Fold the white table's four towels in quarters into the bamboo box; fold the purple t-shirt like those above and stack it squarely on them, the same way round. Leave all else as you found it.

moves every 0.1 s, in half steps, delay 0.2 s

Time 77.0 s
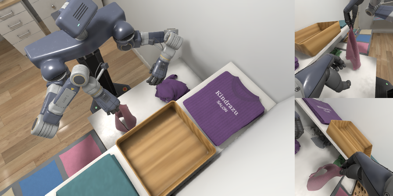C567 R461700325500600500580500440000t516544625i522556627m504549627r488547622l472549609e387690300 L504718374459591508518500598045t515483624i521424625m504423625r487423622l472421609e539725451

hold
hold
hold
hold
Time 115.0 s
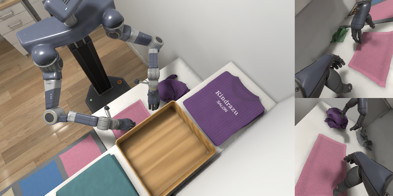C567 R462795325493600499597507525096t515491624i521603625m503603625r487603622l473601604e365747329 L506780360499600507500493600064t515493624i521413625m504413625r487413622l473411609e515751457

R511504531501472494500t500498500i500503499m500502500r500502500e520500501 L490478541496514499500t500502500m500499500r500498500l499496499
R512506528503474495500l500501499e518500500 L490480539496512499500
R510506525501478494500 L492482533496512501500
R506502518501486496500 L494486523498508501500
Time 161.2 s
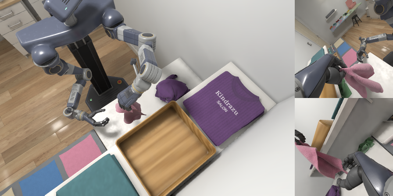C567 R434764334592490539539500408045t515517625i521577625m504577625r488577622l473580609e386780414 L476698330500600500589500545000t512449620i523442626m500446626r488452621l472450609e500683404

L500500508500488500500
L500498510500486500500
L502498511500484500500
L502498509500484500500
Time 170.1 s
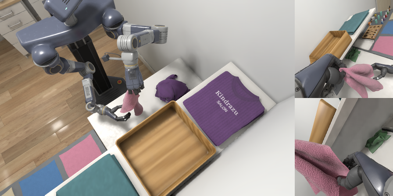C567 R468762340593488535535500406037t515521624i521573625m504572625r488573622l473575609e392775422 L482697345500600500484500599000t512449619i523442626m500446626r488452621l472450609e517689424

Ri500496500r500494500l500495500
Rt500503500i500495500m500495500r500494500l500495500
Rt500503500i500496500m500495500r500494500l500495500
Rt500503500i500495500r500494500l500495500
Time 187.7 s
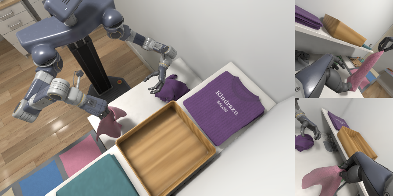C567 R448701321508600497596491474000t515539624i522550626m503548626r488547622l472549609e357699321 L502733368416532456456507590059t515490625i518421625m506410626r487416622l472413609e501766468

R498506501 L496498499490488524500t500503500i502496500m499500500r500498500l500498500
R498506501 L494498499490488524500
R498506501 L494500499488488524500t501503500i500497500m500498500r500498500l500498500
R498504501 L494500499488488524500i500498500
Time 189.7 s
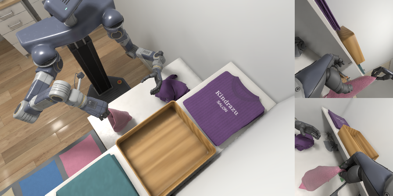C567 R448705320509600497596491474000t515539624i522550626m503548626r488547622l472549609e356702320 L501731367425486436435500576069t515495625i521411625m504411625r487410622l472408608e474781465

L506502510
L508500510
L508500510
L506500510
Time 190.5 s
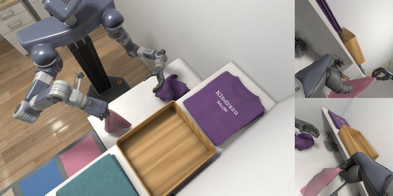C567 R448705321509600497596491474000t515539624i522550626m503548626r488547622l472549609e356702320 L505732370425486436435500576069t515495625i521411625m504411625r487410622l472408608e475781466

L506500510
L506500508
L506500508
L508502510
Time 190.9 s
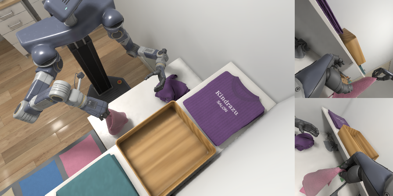C567 R448705321509600497596491474000t515539624i522550626m503548626r488547622l472549609e356702320 L507732371425486436435500576069t515495625i521411625m504411625r487410622l472408608e475781467

L508502510
L506500508
L506500508
L508500510
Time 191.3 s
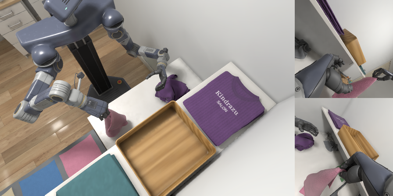C567 R448705321509600497596491474000t515539624i522550626m503548626r488547622l472549609e356702320 L508733373425486436435500576069t515495625i521411625m504411625r487410622l472408608e475781467

L508500510
L506502508
L506502508
L504500507
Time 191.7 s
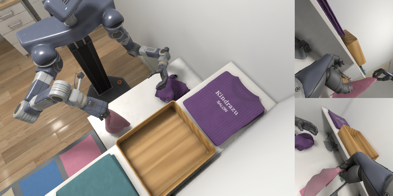C567 R448705321509600497596491474000t515539624i522550626m503548626r488547622l472549609e356702320 L510733375425486436435500576069t515495625i521411625m504411625r487410622l472408608e476780467

L503498505
hold
hold
L498500501
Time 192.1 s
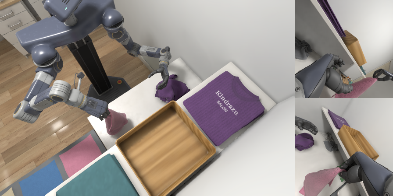C567 R448705321509600497596491474000t515539624i522550626m503548626r488547622l472549609e356702320 L512733376425486436435500576069t515495625i521411625m504411625r487410622l472408608e476780468

hold
hold
hold
hold
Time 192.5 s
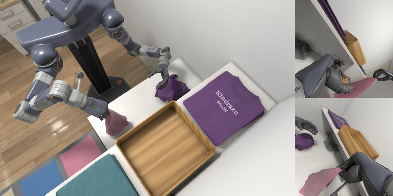C567 R448705321509600497596491474000t515539624i522550626m503548626r488547622l472549609e356702320 L511733376425486436435500576069t515495625i521411625m504411625r487410622l472408608e476780467

hold
hold
hold
hold
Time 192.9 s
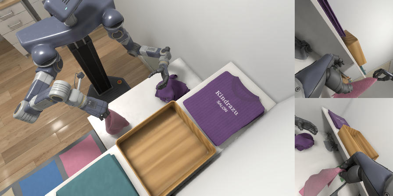C567 R448705321509600497596491474000t515539624i522550626m503548626r488547622l472549609e356702320 L511733376425486436435500576069t515495625i521411625m504411625r487410622l472408608e476780467

hold
hold
hold
hold
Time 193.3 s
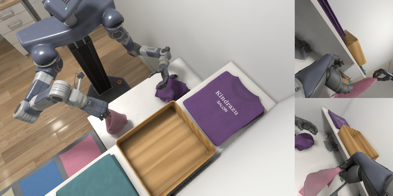C567 R448705321509600497596491474000t515539624i522550626m503548626r488547622l472549609e356702320 L511733376425486436435500576069t515495625i521411625m504411625r487410622l472408608e476780467

hold
hold
hold
hold
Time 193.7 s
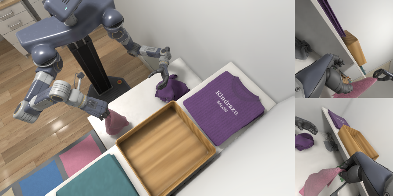C567 R448705321509600497596491474000t515539624i522550626m503548626r488547622l472549609e356702320 L511733376425486436435500576069t515495625i521411625m504411625r487410622l472408608e476780467

hold
hold
hold
hold
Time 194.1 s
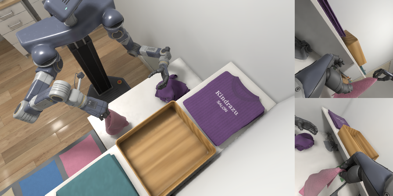C567 R448705321509600497596491474000t515539624i522550626m503548626r488547622l472549609e356702320 L511733376425486436435500576069t515495625i521411625m504411625r487410622l472408608e476780467

hold
hold
hold
hold
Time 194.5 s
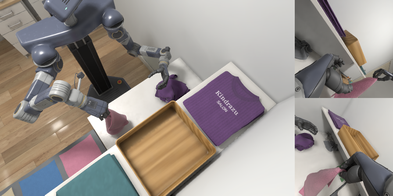C567 R448705321509600497596491474000t515539624i522550626m503548626r488547622l472549609e356702320 L511733376425486436435500576069t515495625i521411625m504411625r487410622l472408608e476780467

hold
hold
hold
hold
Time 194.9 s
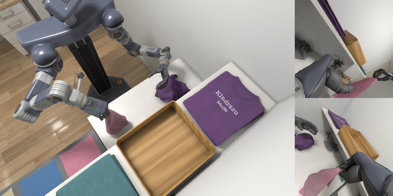C567 R448705321509600497596491474000t515539624i522550626m503548626r488547622l472549609e356702320 L511733376425486436435500576069t515495625i521411625m504411625r487410622l472408608e476780467

hold
hold
hold
hold
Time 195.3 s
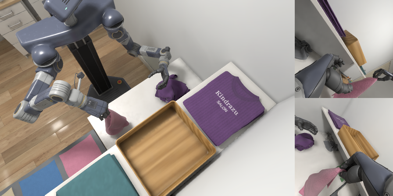C567 R448705321509600497596491474000t515539624i522550626m503548626r488547622l472549609e356702320 L511733376425486436435500576069t515495625i521411625m504411625r487410622l472408608e476780467

hold
hold
hold
hold
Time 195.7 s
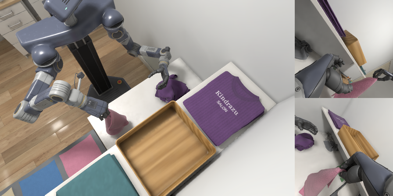C567 R448705321509600497596491474000t515539624i522550626m503548626r488547622l472549609e356702320 L511733376425486436435500576069t515495625i521411625m504411625r487410622l472408608e476780467

hold
hold
hold
hold
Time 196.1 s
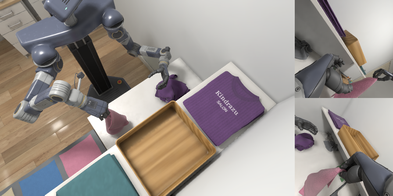C567 R448705321509600497596491474000t515539624i522550626m503548626r488547622l472549609e356702320 L511733376425486436435500576069t515495625i521411625m504411625r487410622l472408608e476780467

hold
hold
hold
hold
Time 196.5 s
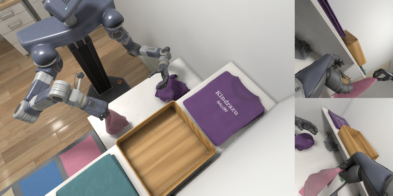C567 R448705321509600497596491474000t515539624i522550626m503548626r488547622l472549609e356702320 L511733376425486436435500576069t515495625i521411625m504411625r487410622l472408608e476780467

hold
hold
hold
hold
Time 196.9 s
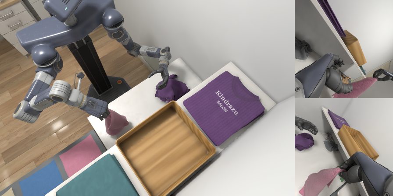C567 R448705321509600497596491474000t515539624i522550626m503548626r488547622l472549609e356702320 L511733376425486436435500576069t515495625i521411625m504411625r487410622l472408608e476780467

hold
hold
hold
hold
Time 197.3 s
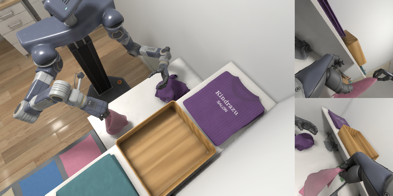C567 R448705321509600497596491474000t515539624i522550626m503548626r488547622l472549609e356702320 L511733376425486436435500576069t515495625i521411625m504411625r487410622l472408608e476780467

hold
hold
hold
hold
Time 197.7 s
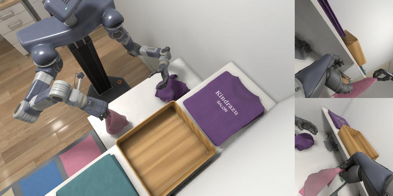C567 R448705321509600497596491474000t515539624i522550626m503548626r488547622l472549609e356702320 L511733376425486436435500576069t515495625i521411625m504411625r487410622l472408608e476780467

hold
hold
hold
hold
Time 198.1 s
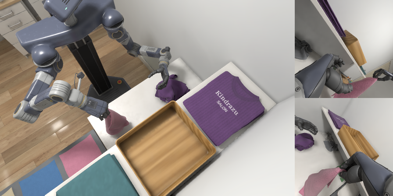C567 R448705321509600497596491474000t515539624i522550626m503548626r488547622l472549609e356702320 L511733376425486436435500576069t515495625i521411625m504411625r487410622l472408608e476780467

hold
hold
hold
hold
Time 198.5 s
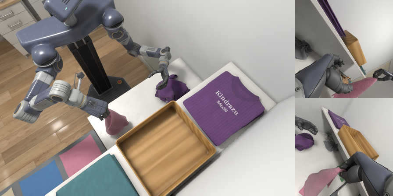C567 R448705321509600497596491474000t515539624i522550626m503548626r488547622l472549609e356702320 L511733376425486436435500576069t515495625i521411625m504411625r487410622l472408608e476780467

hold
hold
hold
hold
hold
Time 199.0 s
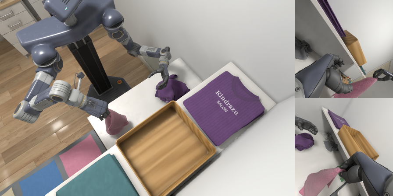C567 R448705321509600497596491474000t515539624i522550626m503548626r488547622l472549609e356702320 L511733376425486436435500576069t515495625i521411625m504411625r487410622l472408608e476780467

hold
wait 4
L500498502
R498492501e500490500 L500492502e503492505
R498480501e500478500 L498480501e503480505
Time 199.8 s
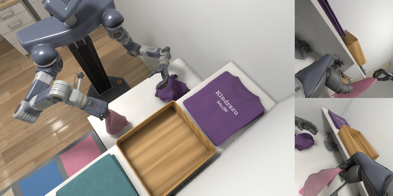C567 R448705321509600497596491474000t515539624i522550626m503548626r488547622l472549609e356702320 L512733376425486436435500576069t515495625i521411625m504411625r487410622l472408608e476780467

R498464501e502466500 L497466503e502466500
R499452504e504458499 L497454503e504458501
R499448504e504452499 L498448501e506456499
R498452501e504454501 L500450502e506458499
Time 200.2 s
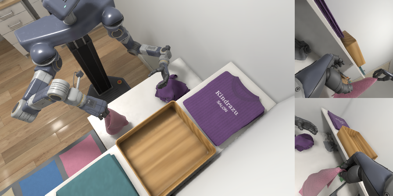C567 R448700320509600497596491474000t515539624i522550626m503548626r488547622l472549609e356697321 L512729376425486436435500576069t515495625i521411625m504411625r487410622l472408608e477776468

R498458501e502460500 L500456502e502460500
R498460501e502462500 L498460501e500460500
R498458501e502460500 L498460501e500460500
R498460501e502462500 L498462501e500460500
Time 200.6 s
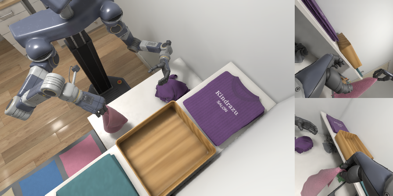C567 R448689321508600497596491474000t515539624i522550626m503548626r488547622l472549609e356685321 L512717376425486436435500576069t515495625i521411625m504411625r487410622l472408608e478764468

R500460502e502460500 L498460501e500460500
R500460502e502460500 L498460501e500460500
R498462501e500462500 L500462502e500460500
R497470503e498468500 L500470502e494462499
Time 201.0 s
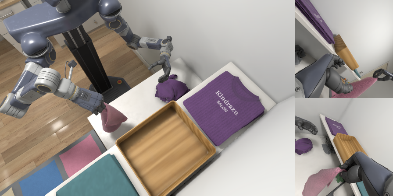C567 R448680320509600497596491474000t515539624i522550626m503548626r488547622l472549609e356676321 L512708376425486436435500576069t515495625i521411625m504411625r487410622l472408608e478755468

R497484503e498482500 L498484501e494476499
hold
L500498502
hold
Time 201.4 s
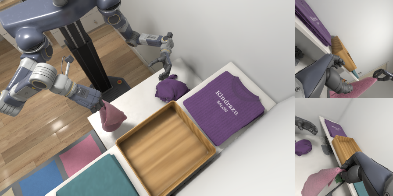C567 R448675321508600497596491474000t515539624i522550626m503548626r488547622l472549609e355671321 L511704376425486436435500576069t515495625i521411625m504411625r487410622l472408608e476750468

R500496502
hold
hold
hold
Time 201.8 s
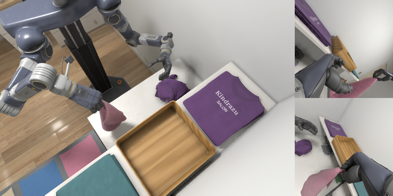C567 R448675320509600497596491474000t515539624i522550626m503548626r488547622l472549609e356671321 L512703376425486436435500576069t515495625i521411625m504411625r487410622l472408608e477750468

hold
hold
hold
hold
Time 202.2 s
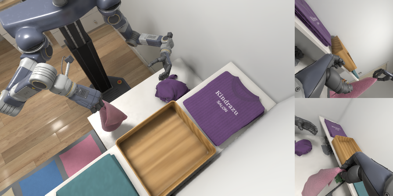C567 R448675320509600497596491474000t515539624i522550626m503548626r488547622l472549609e356671321 L512703376425486436435500576069t515495625i521411625m504411625r487410622l472408608e477750468

hold
hold
hold
hold
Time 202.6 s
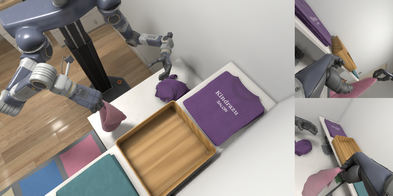C567 R448675320509600497596491474000t515539624i522550626m503548626r488547622l472549609e356671321 L512703376425486436435500576069t515495625i521411625m504411625r487410622l472408608e477750468

hold
hold
hold
hold
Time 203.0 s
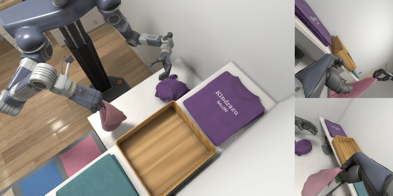C567 R448675320509600497596491474000t515539624i522550626m503548626r488547622l472549609e356671321 L512703376425486436435500576069t515495625i521411625m504411625r487410622l472408608e477750468

hold
hold
hold
hold
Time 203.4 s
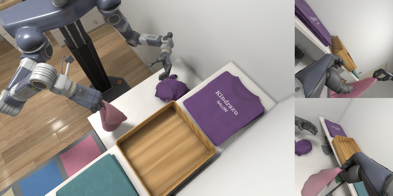C567 R448675320509600497596491474000t515539624i522550626m503548626r488547622l472549609e356671321 L512703376425486436435500576069t515495625i521411625m504411625r487410622l472408608e477750468

hold
hold
hold
hold
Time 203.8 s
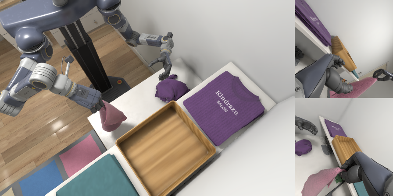C567 R448675320509600497596491474000t515539624i522550626m503548626r488547622l472549609e356671321 L512703376425486436435500576069t515495625i521411625m504411625r487410622l472408608e477750468

hold
hold
hold
hold
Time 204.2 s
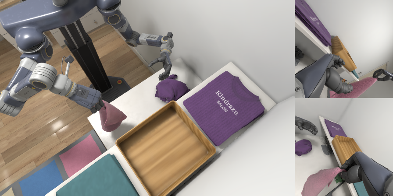C567 R448675320509600497596491474000t515539624i522550626m503548626r488547622l472549609e356671321 L512703376425486436435500576069t515495625i521411625m504411625r487410622l472408608e477750468

hold
hold
hold
R497498503500498500500 L498500501
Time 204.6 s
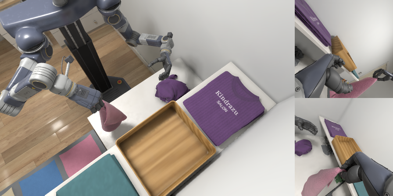C567 R448675320509600497596491474000t515539624i522550626m503548626r488547622l472549609e356671321 L512703376425486436435500576069t515495625i521411625m504411625r487410622l472408608e477750468

R497500503500494500500 L496502499r500501500
R499502506500490502500 L495506497500502500500
R498504508498486501500 L493508496500504500500i500501500l500501501
R498504508498482501500 L493510494500506498500l500502501
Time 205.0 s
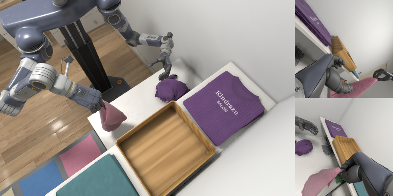C567 R448675321509600498597491476000t515539624i522551626m503548626r488547622l472549609e356672320 L512704375425486436435500576069t515495625i521411625m504411625r487410622l472408608e477750468

R498504508498480501500 L492512492500506498500r500501500
R498506508498478501500 L492512492500504498500t500495500i500503500m500502500l500501500
R498506510498478501500 L493512494500504498500t500499500i500501500
R498504510500480502500 L491512494500506498500t500493500i500504500m500502500
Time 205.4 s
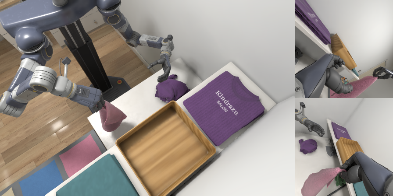C567 R448676322508600497599492489000t515539624i522551626m503548626r488547622l472549609e357674320 L510706374422486439438500578069t515495625i521412625m504411625r487411622l472410609e477750467

R498504510500480502500 L491512494500506498500t500499500i500501500r500501500
R498506510498478501500 L494512492500504500500t500501500i500499500
R498506510498478501500 L494512492500504500500i500498500r500501500l500501501
R498506510497480503500e506500499 L492512492500506498500i500499500
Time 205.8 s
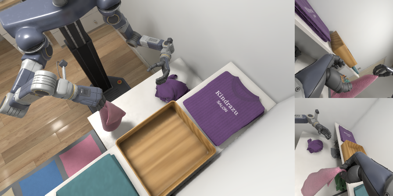C567 R448678324507600497600494507000t515539624i522550626m503548626r488547622l472549609e359677320 L509710372420488442441501581061t515491625i521415625m504413625r487412622l472410609e478750466

R498506510497480503500 L492512492500506498500t500499500i500501500r500501500
R498504508498478501500 L491512494502506499500t500494500i500503500m500502500l500501500
R498504508500478502500 L491512494t500499500i500501500m500501500r500501500l500501500
R498506510500480502500 L492512492500504498500t500495500i500503500m500503500r500501500
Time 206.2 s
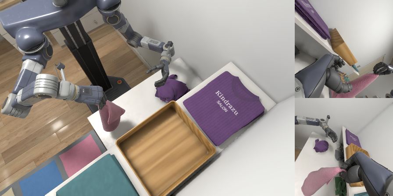C567 R448679325505600496597496523000t515539624i522551626m503548626r488547622l472549609e361678320 L507713370417488445445501583064t515492625i521414625m504413625r487413622l472411609e480750466

R498506510498480501500 L492512492500506498500t500502500i500499500m500501500r500501500l500501500
R498506510498478501500 L491512494500506498500i500499500
R498506510498478501500 L491512494500506498500t500502500i500499500r500501500
R498506510498480501500 L492512492500506498500
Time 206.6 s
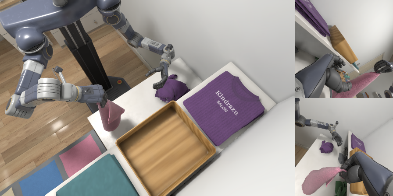C567 R448681327505600495592497539000t515539624i522551626m503548626r488547622l472549609e364680319 L506716368415490448448500586059t515489625i521416625m504416625r487414622l472413609e481749465

R498504510499480504500 L494512492500504498500r500501500l500501500
R500504510499478504500 L491512494500504498500t500495500i500503500m500502500r500501500
R498506510498478501500e515496499 L491512494500506500500t500499500i500501500m500501500r500501500
R498506508498480501500e510500500 L494512492500506500500t500494500i500504500m500502500r500501500
